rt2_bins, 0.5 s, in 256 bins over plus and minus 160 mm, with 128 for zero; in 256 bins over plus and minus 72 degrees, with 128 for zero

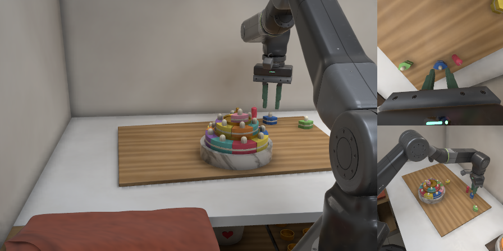R 502 -568 72, 0 0 -100, 94 33 0, 26. Base. Camera -46 599 462, 56 -76 -34, -80 -59 0

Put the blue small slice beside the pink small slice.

0 129 129 110 128 128 129 255 128 128 128
